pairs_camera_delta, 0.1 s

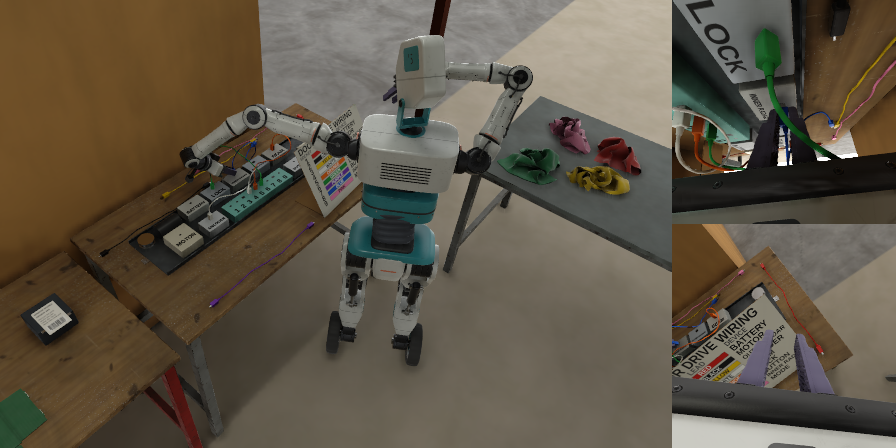R 214 -496 2072, -46 19 86, 88 13 45, 31. L -434 -218 2174, 42 11 90, -77 -49 41, 14. Base. Camera 1496, 5 -69 -72

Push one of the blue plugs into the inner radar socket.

R: position x=-1 y=+0 z=+0 | L: position x=+0 y=+2 z=+1 rotation rx=-0.3 ry=-0.1 rz=+0.0 grip=-14 | base forward=+0 left=+0 turn_left=+0.0
